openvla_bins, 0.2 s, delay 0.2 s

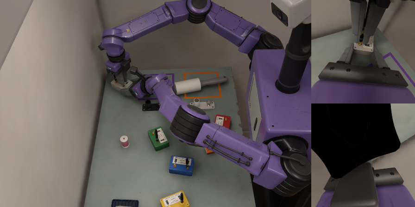R -136 -96 1350, 9 65 76, -55 67 -50, 8. L -111 -68 1378, -62 0 79, 61 -63 48, 54. Base. Camera 1815, -8 -65 -76

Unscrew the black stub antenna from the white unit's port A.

128 128 128 133 167 175 61 128 128 128 128 128 128 121 128 128 128
